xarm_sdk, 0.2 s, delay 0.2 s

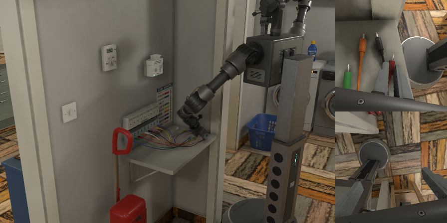R 280 -251 665, 0 0 -100, 34 -94 0, 110. L 352 245 20, -5 -64 -76, -100 8 0, 11. Base. Camera -1035 1894 966, 69 -65 -34, -69 -73 0
right.set_servo_cartesian([280.1, -250.7, 665.4, 179.9, 0.0, 20.1])
right.set_gripper_position(850)
left.set_servo_cartesian([351.7, 245.2, 19.7, -179.8, -40.2, -94.6])
left.set_gripper_position(81)
base.move(0.0, 0.0, 0.0)

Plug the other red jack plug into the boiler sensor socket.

right.set_servo_cartesian([280.0, -250.6, 665.6, 179.8, 0.0, 20.1])
left.set_servo_cartesian([356.2, 268.7, 95.7, -179.8, -39.9, -82.3])
left.set_gripper_position(3)
base.move(-0.1, 0.0, 0.0)
